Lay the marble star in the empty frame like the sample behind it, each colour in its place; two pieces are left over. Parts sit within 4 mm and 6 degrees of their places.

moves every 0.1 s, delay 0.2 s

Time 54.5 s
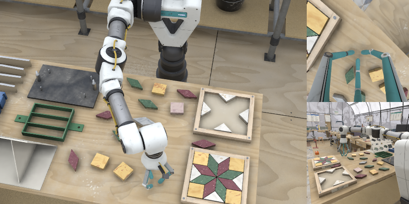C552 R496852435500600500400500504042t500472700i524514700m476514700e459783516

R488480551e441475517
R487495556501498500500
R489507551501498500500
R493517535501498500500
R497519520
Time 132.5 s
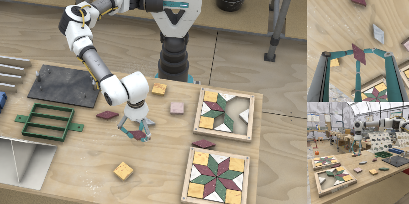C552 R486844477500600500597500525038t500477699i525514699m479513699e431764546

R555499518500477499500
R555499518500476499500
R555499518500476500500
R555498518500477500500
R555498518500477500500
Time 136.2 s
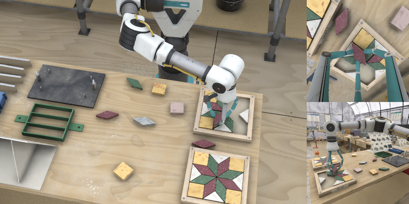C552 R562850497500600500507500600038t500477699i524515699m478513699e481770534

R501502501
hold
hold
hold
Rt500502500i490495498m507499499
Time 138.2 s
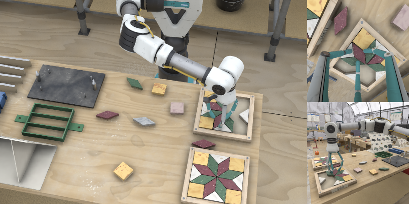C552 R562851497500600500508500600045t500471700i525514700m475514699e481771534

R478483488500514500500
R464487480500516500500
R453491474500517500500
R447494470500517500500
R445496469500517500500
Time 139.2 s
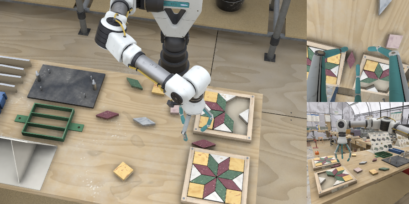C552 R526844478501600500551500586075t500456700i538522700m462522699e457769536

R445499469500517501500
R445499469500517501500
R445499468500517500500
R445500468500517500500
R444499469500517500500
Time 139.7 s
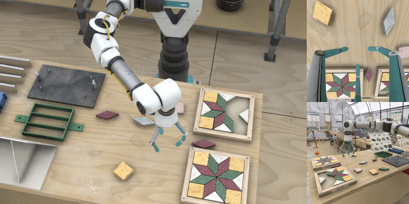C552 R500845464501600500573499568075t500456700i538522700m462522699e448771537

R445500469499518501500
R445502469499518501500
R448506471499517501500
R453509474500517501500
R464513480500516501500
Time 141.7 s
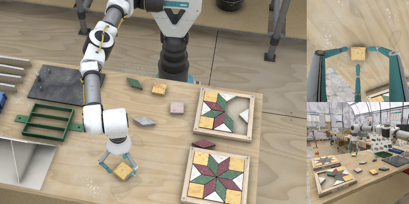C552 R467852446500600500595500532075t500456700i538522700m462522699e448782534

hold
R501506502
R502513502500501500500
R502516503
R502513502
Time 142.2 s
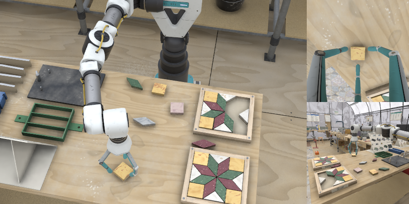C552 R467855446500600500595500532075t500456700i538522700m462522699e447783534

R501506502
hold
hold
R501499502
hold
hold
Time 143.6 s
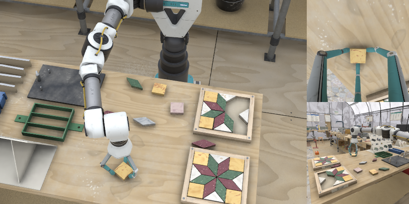C552 R467858446500600500595500531058t500465699i531519699m470518699e446784534

hold
Rt500508499
Rm508495498
hold
R501497502
R501489502
R502479502500499500500
R510471505500497500500i490492498
R520468510500494500500
R534473516500492500500
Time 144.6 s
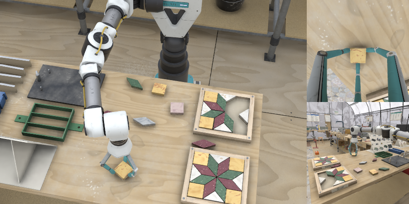C552 R468852446500600500595500533057t500465699i531519700m471517699e447782534

R546479521500490500500e506481503
R555486525500489500500e508484502
R559491526500488500500m508497499
R560495527500488500500
R560497527500488500500
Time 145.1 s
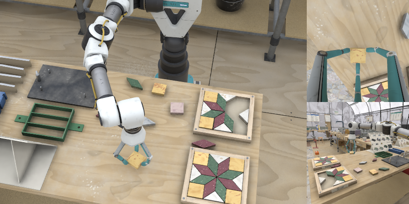C552 R487844454500600500589500546057t500465699i531518700m471517699e449774536

R560498526500488500500
R560498526500488500500
R561498526500488499500
R560498526501488499500
R559499526501489499500
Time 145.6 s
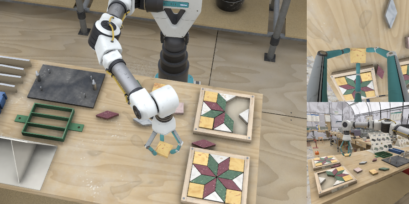C552 R512844464500600500579500561057t500465699i531518700m471518699e457771535

R560499527500488500500
R560499527500488500500
R560498526500488500500
R560499526500489499500
R559500526500488499500
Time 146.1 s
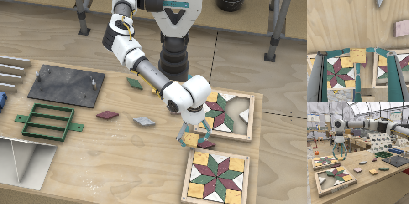C552 R535844473500600500569500573057t500465699i531518700m471518699e472771534

R555501525500488500500
R548502522500488500500
R536505516500490500500
R524507511499492500500t500507499i489491497m507495498
R512505506
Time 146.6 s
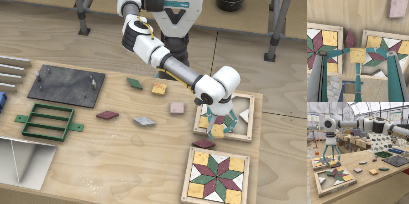C552 R560845482500600501554500584057t500465699i531518700m471518699e487772534

hold
R502500502500499499500
hold
hold
R500498501500500500500
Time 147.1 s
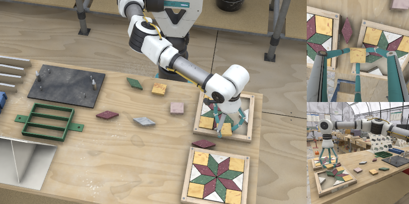C552 R563847484500600500550500587057t500465699i531518699m471517699e489773535

B498503498
B494512492
B488525483
B483538475
B479548469
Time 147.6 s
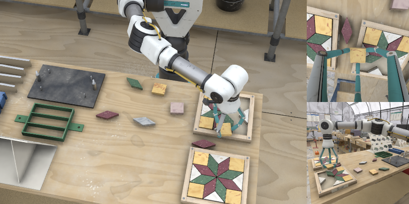C552 R563847484501600500551499586057t500465699i531518699m471517699e492773537

B476554464
R503500500500500501500 B474555462
B475553464
B477548467
Rm507497498 B481540472
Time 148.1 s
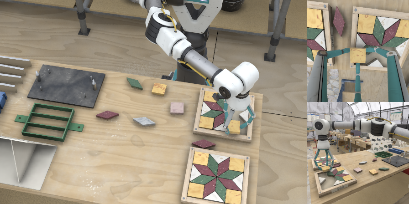C552 R575847488500600500562500579057t500465699i531518699m471517699e511774550

B486529479
B492517488
hold
hold
hold
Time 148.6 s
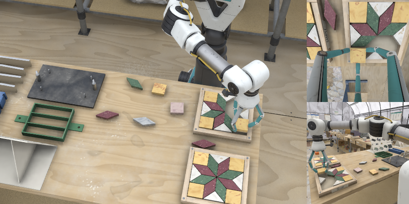C552 R580847489500600500568500574057t500465699i531518699m471517699e517773556

hold
hold
hold
hold
hold
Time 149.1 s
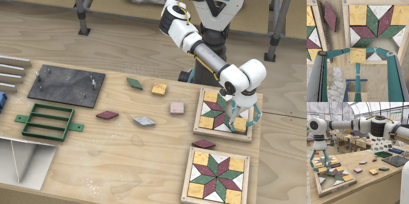C552 R579847490500600500568500574057t500465699i531518699m471517699e518773556

hold
hold
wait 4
R500499501
hold
hold
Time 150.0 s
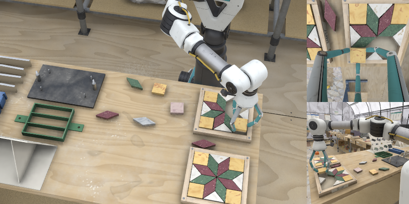C552 R579847489500600500568500574057t500465699i531518699m471517699e518773556

R502499501
R504499501
R506500501500499500500
hold
R502501501
R501502501
R501504501
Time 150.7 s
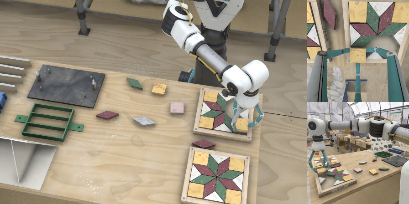C552 R581848489500600500567500574057t500465699i531518699m471517699e520774555

R501505501
R501505501
R500505501
R500505501
R500506501
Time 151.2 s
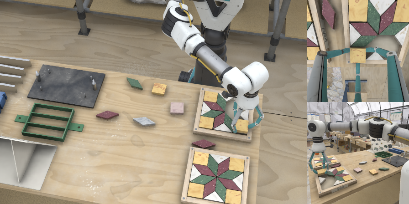C552 R581850489500600500567500574057t500465699i531518699m471517699e519775555

R501505501
R501503501
hold
hold
hold
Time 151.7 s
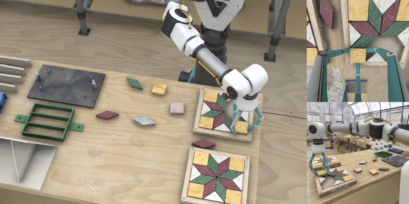C552 R581852489500600500567500574057t500465699i531518699m471517699e519776555

R500499501t500505499i493495498m504498499
Rt500501500i498499500m501500500
Rt500499500i501500500m499500500
Rt500499500i501500500m499501500
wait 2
Rm499500500
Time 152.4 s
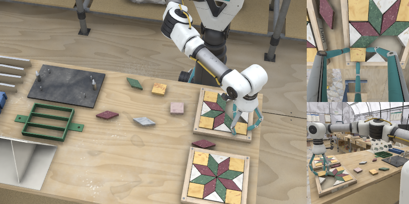C552 R580852489500600500567500574060t500463699i533519699m470518699e519776555

Rt500499500
Rm498500501
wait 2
R499491502t500501500i499500500m501500500
R496483504500501500500t500505499i493496499m507496499
R484479511500502500500t500502500i498499500m502499500
R471481519t500504499i496497499m505497499
R457486526500502500500t500499501i502501501m498501501
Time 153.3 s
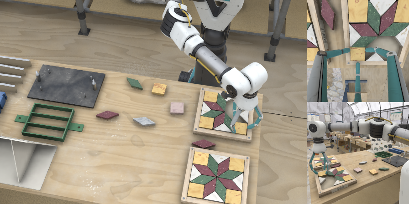C552 R578848491500600500568500573054t500466699i529516699m471516699e517774556

R448491531500503500500m498501500
R443494534t500498501
R442497535501503500500i501501500
R442497534
R443499534501502500500
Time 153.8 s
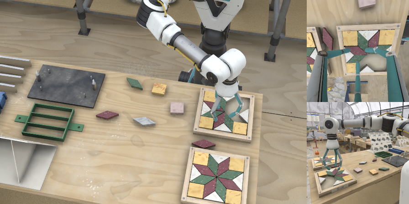C552 R558845503500600499570500571057t500465700i530517700m470517699e490767563

R443499534501502501500e444494531
R444499535501503501500
R444499535
R444499535501502500500
R443499534500502500500
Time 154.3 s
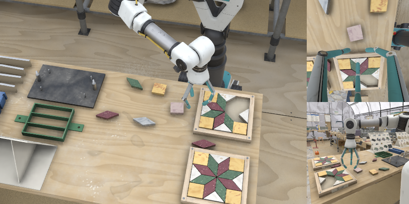C552 R533845519500600500573500569057t500465700i531518700m470517699e466764577

R443499534500503500500
R443499534
R444499534501502501500e459505549
R443499534501502501500
R444499534501503501500
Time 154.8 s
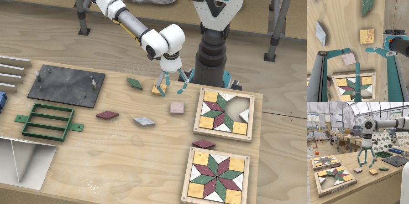C552 R506845535501600499575500566057t500465700i531518700m470517699e446766598

R444502535
R444505533501502501500
R449508531501502501500
R457510527500503500500
R470514519
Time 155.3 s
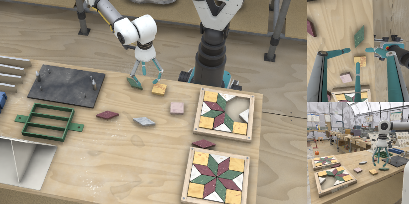C552 R482847550500600500577500563057t500465700i531518700m470517699e433772621

R482516512
R493512505501501501500e497504508
hold
hold
hold
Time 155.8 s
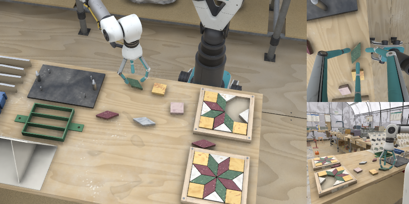C552 R476852554500600500579500562057t500465700i531518700m470517699e429776629

hold
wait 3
R502499500
hold
hold
hold
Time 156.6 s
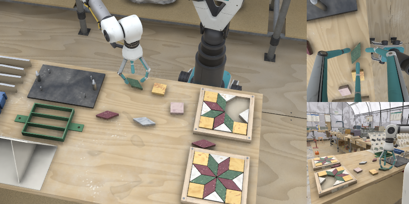C552 R476852554500600500579500562057t500465700i531518700m470517699e429776629

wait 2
R502507500
R502514500
R502517500
R501513500
R501507501
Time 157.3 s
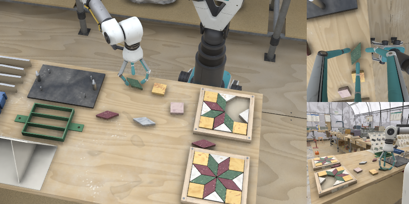C552 R476857554500600500579500561057t500465700i531518700m470517699e429777628

hold
hold
R501499500
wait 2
Rt500504500i497498500m504498500
hold
Rt500504500
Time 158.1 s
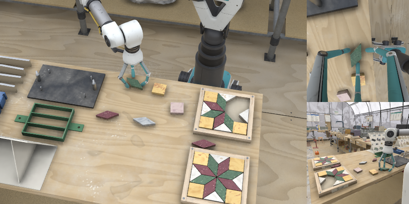C552 R476858553500600500579500561057t500465700i531518700m470517699e429778628

Rt500504500i497498500m503498500
Rt500504500i497498500m503498500
Rt500504500i497498500m503498500
Rt500505499i497498500m503498500
Ri497498500
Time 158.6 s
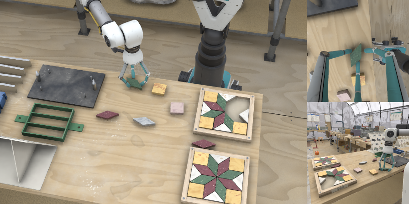C552 R476858553500600500579500562046t500472700i526515700m474515699e429778628

Rt500505499i497498500m503497500
Ri497498500
Rt500504500i497498500m503495500
Ri496498500m504494499
hold
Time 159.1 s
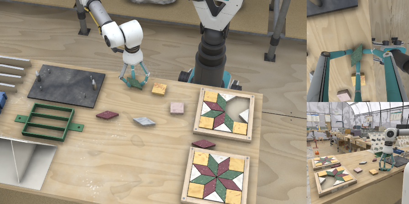C552 R476858553500600500579500562040t500474700i521511700m475515700e429778628

hold
hold
hold
hold
R502489501
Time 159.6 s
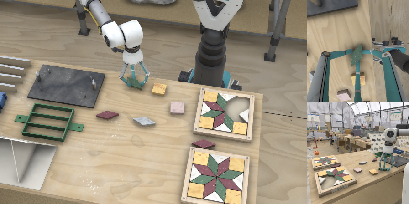C552 R476858553500600500579500562039t500474700i519511700m474514700e429778628

R503479500500499500500
R510469497499496500500
R521467494500492500500
R538471488500488500500e513482473
R552478482500486501500e520479459
R562486478500485501500e524482451
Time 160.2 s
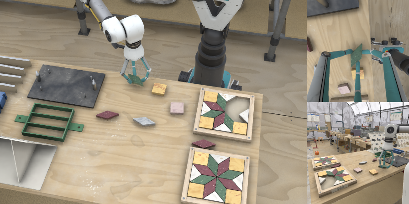C552 R480849552500600500575500566039t500473700i519511700m474514700e431773624

R565492477500485500500e528484449
R566496477500485499500
R566498478500484499500
R567499478499484500500
R567499477499484500500
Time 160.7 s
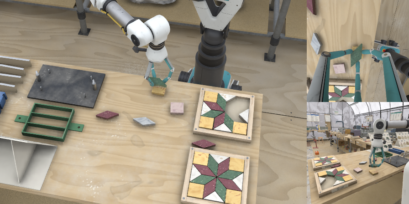C552 R505844542500600500559500581039t500473700i519511700m474514700e444766601

R567498477499485500500
R566498478500485499500e545498457
R566499478500485499500e548498459
R566499477499484499500
R566498477499484500500
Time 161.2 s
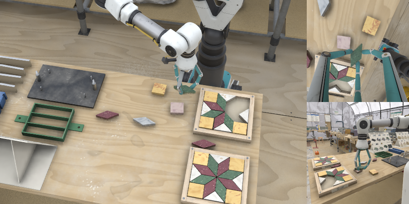C552 R533844531500600501539500592039t500473700i519511700m474514700e463764580

R566499478499484500500
R566500478499485500500
R565502478499485499500
R561503479499485499500
R553506482499485499500
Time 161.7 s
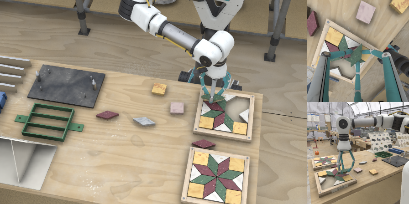C552 R563844519500600500514500599039t500473700i519511700m474514700e488765564

R539509487499486500500
R525512492499489500500
R513509497499493500500
hold
hold
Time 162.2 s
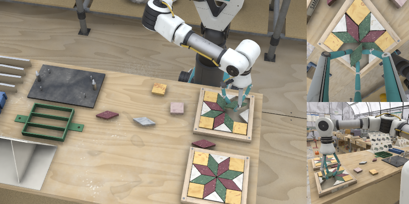C552 R579849513500600500495500600039t500473700i519511700m474514700e503770558

R501499501
hold
hold
hold
hold
hold
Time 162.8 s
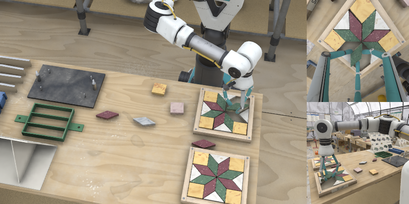C552 R579849512500600500495500600039t500473700i519511700m474514700e503770558

R501499502
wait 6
R501499500500499500500
R502500500500497500500
R503500499
R503500500500497500500
R502501500
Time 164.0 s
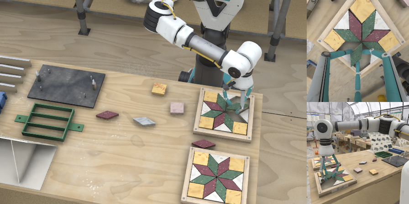C552 R579849513500600500493500600039t500473700i519511700m474514700e503771558

R501503501
R501505501
R501505501
R501505501
R501505501
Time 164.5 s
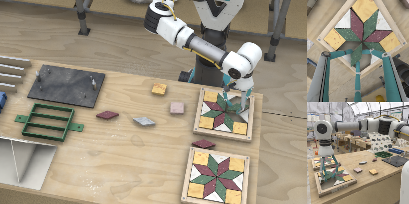C552 R580851512500600500491500600039t500473700i519511700m474514700e503772558

R501506501
R501506500
R501505500
R501505501
R501504501
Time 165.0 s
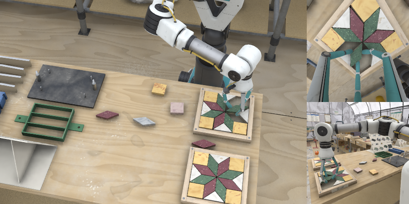C552 R579854512500600500491500600039t500473700i519511700m474514700e503773557

hold
hold
hold
Rt500496500i503502500m496502500
hold
Rt500497499m496502500
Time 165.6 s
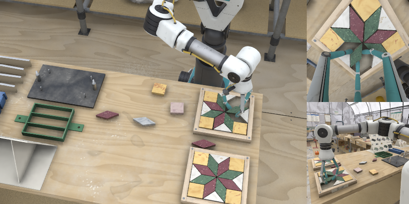C552 R579855512500600500491500600040t500473700i519511700m474514700e502774557

Rt500497500i503501500m497502500
Rt500498500i502501500
Rt500499500
hold
hold
Rm500501499
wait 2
R500490501t500495500i508505500m499500500
R497481503t500490500i513508500m494503500
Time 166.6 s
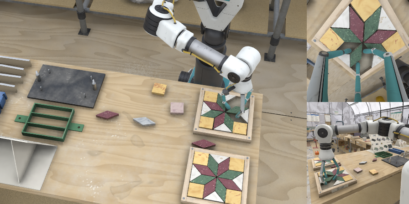C552 R579855512500600500491500600050t500468700i523513700m469518699e502774557

R486475507500502500500t500488500i514508500m492504500
R473476512500504500500e474484510
R458481516500506500500m497502500
R448486520500506500500
R443491523501507500500
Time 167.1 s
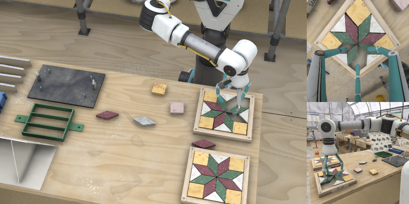C552 R569846516500600499496501600075t500456700i538522700m462522699e494768561

R441494523501507500500
R441497524501507501500
R442499524501507501500
R442499524501507501500
R442499523500507501500e451501536
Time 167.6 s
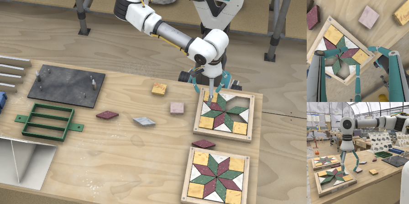C552 R544845527501600500506500600075t500456700i538522700m462522699e471766573

R441499523500507500500e452502539
R442500523500507500500e454504541
R442502523501507500500e456508543
R443505523501507501500e459509543
R448508521501507501500
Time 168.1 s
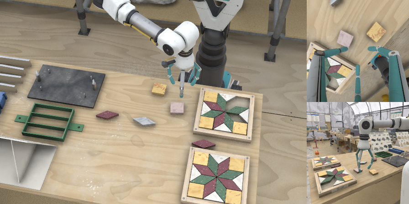C552 R519845537501600499516501599075t500456700i538522700m462522699e450767591

R455511518500506501500
R469514513500506501500
R482516508501505501500
R493512504
hold
